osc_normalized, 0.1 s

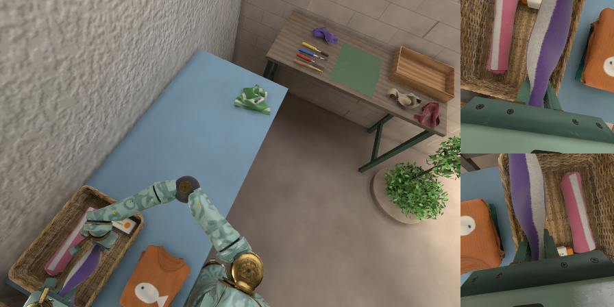R 585 -89 176, 10 40 -91, 99 -1 11, 23. L 588 71 179, 11 -30 -95, -99 1 -12, 23. Base. Camera 220 -210 1148, 8 -43 -90, -90 -42 12

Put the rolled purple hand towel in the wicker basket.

[0.100, -0.006, -0.018, -0.008, -0.064, -0.003, 0.62, 0.097, -0.009, -0.018, 0.028, -0.060, 0.007, 0.63, 0.000, 0.000, 0.000]
